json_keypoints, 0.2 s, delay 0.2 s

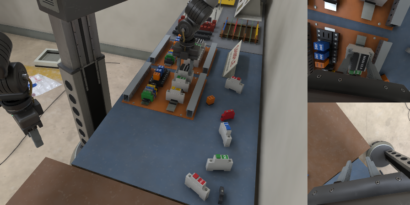R 301 -459 173, 0 0 -100, -99 13 0, 42. L 359 226 85, 0 0 -100, 94 33 0, 44. Base. Camera 855 -594 712, -48 58 -66, 77 64 1
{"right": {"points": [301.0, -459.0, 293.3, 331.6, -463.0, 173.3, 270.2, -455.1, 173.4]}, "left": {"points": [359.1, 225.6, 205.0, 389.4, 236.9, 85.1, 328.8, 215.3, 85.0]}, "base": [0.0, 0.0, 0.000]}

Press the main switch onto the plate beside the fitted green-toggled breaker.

{"right": {"points": [301.0, -459.6, 293.0, 331.6, -463.6, 173.0, 270.2, -455.8, 173.0]}, "left": {"points": [358.7, 224.4, 204.8, 383.0, 233.6, 84.9, 334.4, 216.2, 84.8]}, "base": [-0.1, 0.0, 0.000]}
